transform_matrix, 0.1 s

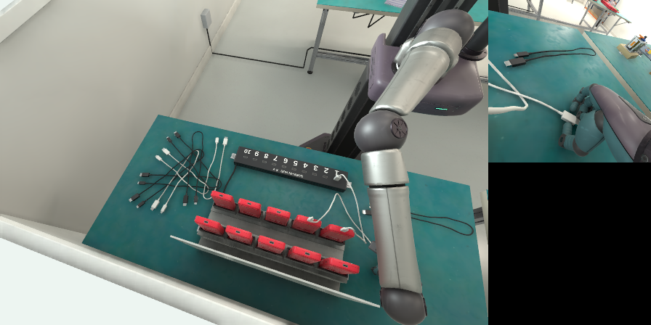R 594 43 -3, -9 -11 -99, -61 79 -3, 12, tips 18 28 106, 18 66 107, 6 44 75, -10 40 66, -22 39 60. Base. Camera 731 -308 754, -42 -18 -89, -29 96 -6
matrix: -0.789 -0.609 -0.088 0.594 -0.600 0.793 -0.107 0.043 0.135 -0.031 -0.990 -0.003; gripper: 0.012; thumb: 0.018 0.028 0.106; index: 0.018 0.066 0.107; middle: 0.006 0.044 0.075; ring: -0.010 0.040 0.066; little: -0.022 0.039 0.060
base: 0.000 0.000 0.000

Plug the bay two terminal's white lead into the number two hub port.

matrix: -0.789 -0.608 -0.088 0.593 -0.599 0.793 -0.110 0.042 0.137 -0.034 -0.990 -0.005; thumb: 0.018 0.027 0.106; index: 0.017 0.066 0.107; middle: 0.006 0.044 0.074; ring: -0.010 0.040 0.065; little: -0.021 0.039 0.059
